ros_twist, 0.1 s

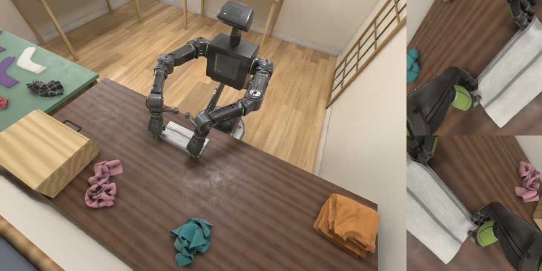R 635 -123 37, -37 -10 -92, 90 22 -39, 18, tips 15 32 123, 21 63 126, 4 66 126, -14 70 124, -29 70 111. L 633 99 38, -37 10 -92, -89 23 38, 18, tips 15 -31 123, 21 -64 126, 4 -64 125, -14 -68 124, -30 -69 111. Base. Camera 1064 328 886, -51 -24 -83, -48 87 5

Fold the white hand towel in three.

right_twist: {linear: {x: 0.013, y: 0.007, z: -0.001}, angular: {x: 0.08, y: -0.25, z: 0.00}}
right_gripper: {position: 0.050}
right_thumb: {thumb_x: 0.000, thumb_y: 0.000, thumb_z: 0.000}
right_index: {index_x: 0.002, index_y: 0.014, index_z: -0.003}
right_middle: {middle_x: 0.000, middle_y: 0.000, middle_z: 0.000}
right_ring: {ring_x: 0.004, ring_y: 0.016, ring_z: -0.003}
right_little: {little_x: 0.002, little_y: 0.012, little_z: -0.001}
left_twist: {linear: {x: 0.012, y: -0.006, z: 0.002}, angular: {x: -0.08, y: -0.25, z: 0.01}}
left_gripper: {position: 0.049}
left_thumb: {thumb_x: 0.000, thumb_y: 0.000, thumb_z: 0.000}
left_index: {index_x: 0.000, index_y: 0.000, index_z: 0.000}
left_middle: {middle_x: 0.000, middle_y: 0.000, middle_z: 0.000}
left_ring: {ring_x: 0.003, ring_y: -0.011, ring_z: -0.004}
left_little: {little_x: 0.009, little_y: -0.024, little_z: -0.009}
cmd_vel: {linear: {x: 0.000, y: 0.000}, angular: {z: 0.00}}
